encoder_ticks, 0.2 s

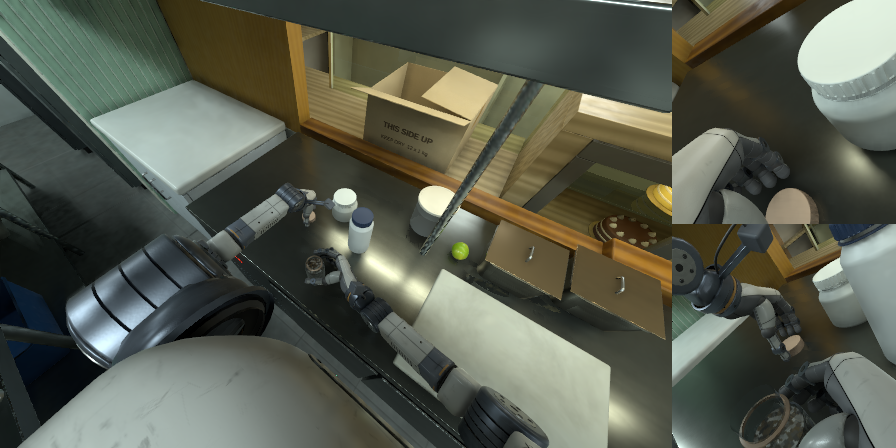R joints 29 1 -90 61 31 10 79, 281 262 52, -38 86 -34, 92 40 0, 75, tips 15 2 125, 21 90 126, 4 94 126, -13 94 121, -28 95 107. L joints 0 40 -4 84 20 -52 35, 433 415 21, -2 1 -100, -88 -48 1, 65, tips 15 -7 124, 21 -87 125, 4 -87 125, -13 -87 121, -27 -89 109. Torso joints 719. Head 37 54. Camera 98 44 651, 46 35 -81, 61 -80 0
2378,2056,1021,2741,2399,2163,2949,75,15,2,125,21,90,126,4,94,126,-13,94,121,-28,95,107,2052,2506,2007,3002,2272,1451,2448,65,15,-7,124,21,-87,125,4,-87,125,-13,-87,121,-27,-89,109,719,2472,2667

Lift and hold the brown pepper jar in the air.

2370,2042,1025,2725,2396,2163,2943,54,16,24,125,21,80,126,4,87,126,-13,94,121,-28,95,107,2055,2498,2002,2985,2265,1467,2446,65,15,-7,124,21,-86,125,4,-87,125,-13,-87,121,-27,-89,109,719,2472,2667
